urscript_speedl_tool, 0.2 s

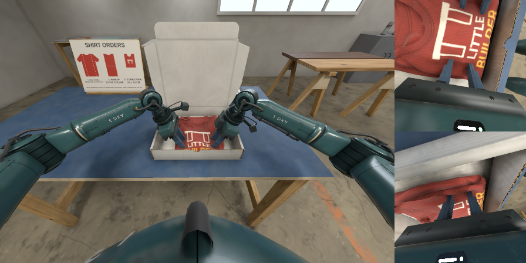R 71 395 377, -41 91 0, 1 1 -100, 32. L -63 394 377, 41 91 -1, 0 -1 -100, 33. Base. Head 0 42. Camera 424, 0 67 74, 100 0 0

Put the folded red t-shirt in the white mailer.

speedl(in_tool([-0.019, -0.001, -0.043, 0.00, 0.00, 0.00]), a=5) # right
rq_move(180) # right
speedl(in_tool([0.017, 0.000, -0.038, 0.00, 0.00, 0.00]), a=5) # left
rq_move(178) # left
set_base([0.000, 0.000, 0.00])
set_head([0.00, 0.00])
